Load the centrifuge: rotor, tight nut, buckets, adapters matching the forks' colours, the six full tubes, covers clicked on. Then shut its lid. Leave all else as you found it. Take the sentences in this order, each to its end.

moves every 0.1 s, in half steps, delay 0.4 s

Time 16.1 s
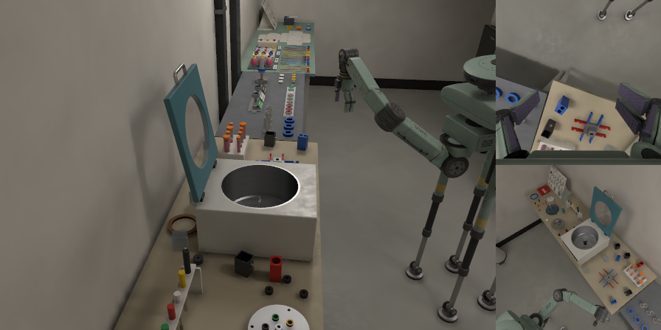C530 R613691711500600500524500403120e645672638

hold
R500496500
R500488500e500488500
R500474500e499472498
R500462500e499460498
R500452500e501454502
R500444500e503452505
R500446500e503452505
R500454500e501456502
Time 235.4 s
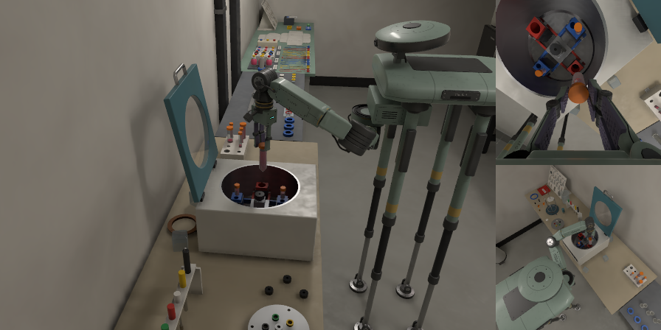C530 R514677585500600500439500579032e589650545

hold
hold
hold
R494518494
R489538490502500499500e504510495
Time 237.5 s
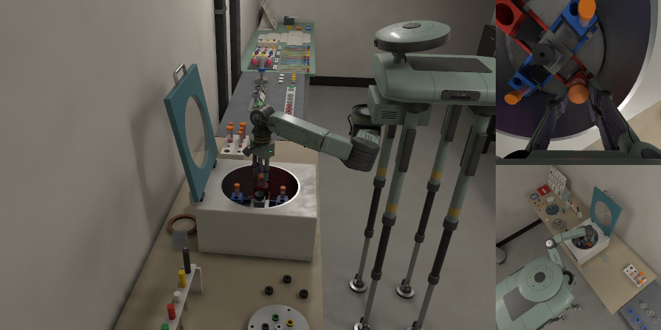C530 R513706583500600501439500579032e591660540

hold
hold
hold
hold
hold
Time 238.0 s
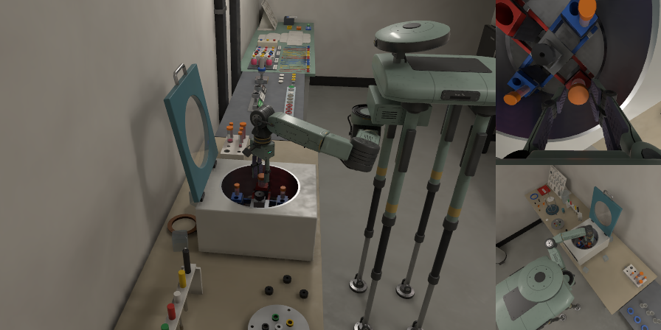C530 R513707583500600501439500579047e591660540

R499476503
R499452510
R496438533
R492440561
R487464587
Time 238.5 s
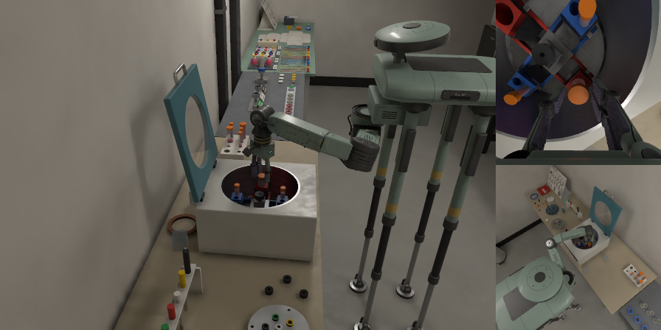C530 R513706583500600501439500579047e591660541

R485488600
R485504604
R484508607
R485508609
R484508610
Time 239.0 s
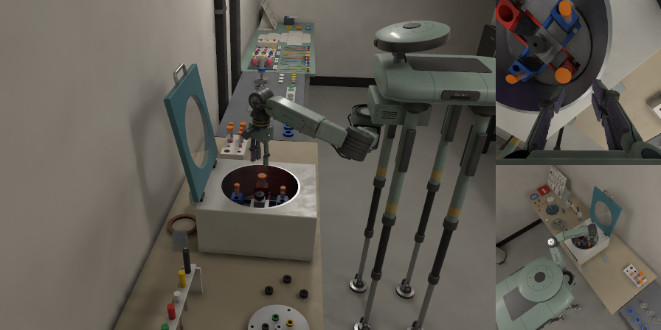C530 R511694597500600500439500579047e582651548

R483508608e434494553
R484508607e427514553
R484508607e423526558
R484508607e431516564
R484510607e439502573
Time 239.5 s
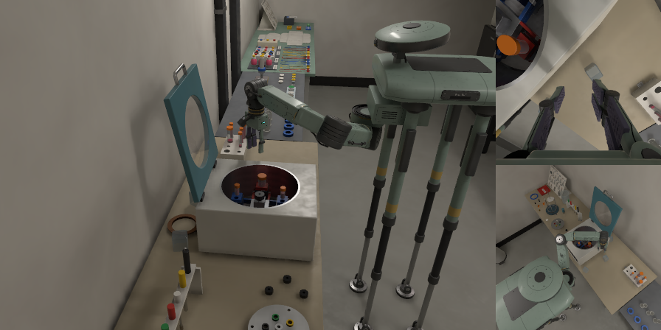C530 R507696625501600500439500579047e565647560

R484508607e447496578
R484508607e452496580
R484508610e453500586
R484508607e457502588
R484508607
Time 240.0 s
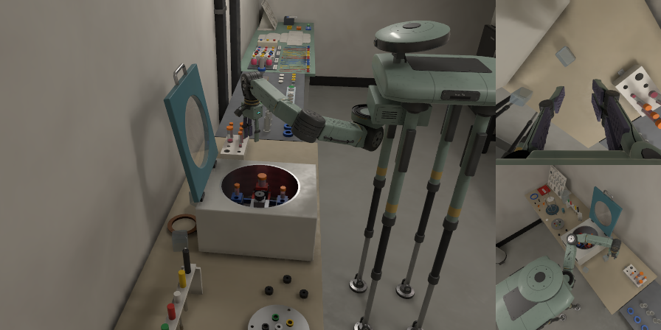C530 R503698653501600500439500579047e548650579

R484508607
R484508607499500503500
R484508607
R484508610
R483508605
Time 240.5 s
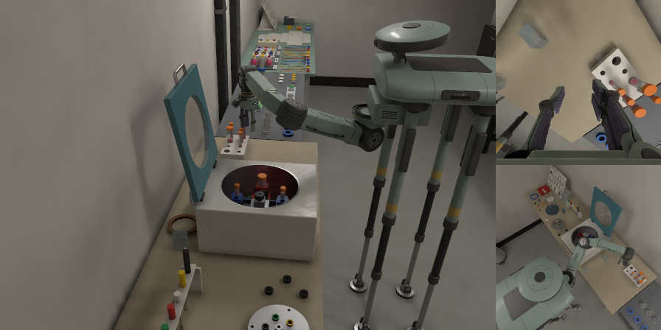C530 R500700682501600500439500579047e537650603

R484510607
R484512607
R484516602
R486524578
R489532556
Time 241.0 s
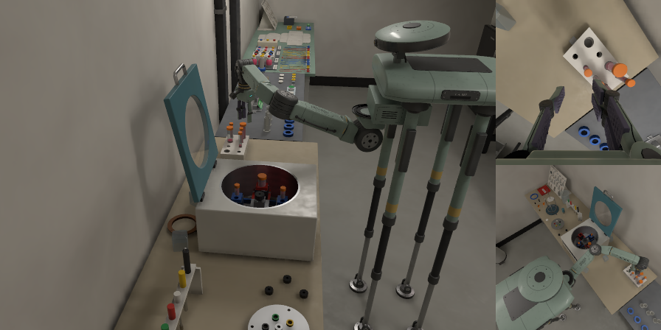C530 R496702710501600499439501579047e534653632

R492526526
R498516508
hold
hold
hold
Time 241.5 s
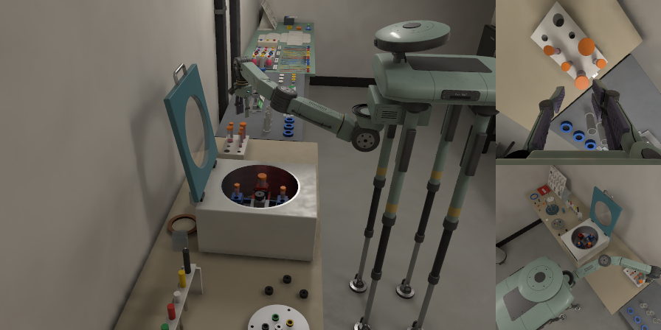C530 R493708731500600499439501579047e537659654

R498500501
hold
hold
R500516500
R500530500
